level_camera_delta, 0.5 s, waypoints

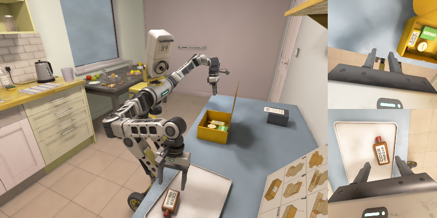R 19 491 448, -5 99 -15, -95 0 32, 70. L 349 410 1155, 13 99 -6, -42 0 -91, 35. Base. Camera 1434, -1 42 91, 100 2 0

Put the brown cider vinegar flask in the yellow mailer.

R499569489500500500500 L500500500 B500500500
